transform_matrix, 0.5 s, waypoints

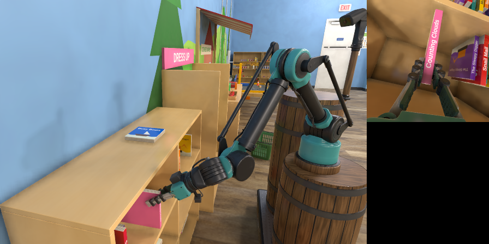R 714 -699 770, 0 -83 -56, 100 5 -6, 17. Camera 1343 -415 1276, -92 -25 -30, -26 97 0
matrix: -0.080 0.997 0.003 0.714 0.562 0.048 -0.826 -0.699 -0.823 -0.064 -0.564 0.770; gripper: 0.017

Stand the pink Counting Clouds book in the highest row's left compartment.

matrix: 0.003 1.000 -0.002 0.711 0.589 -0.003 -0.808 -0.741 -0.808 0.001 -0.589 0.750; gripper: 0.000
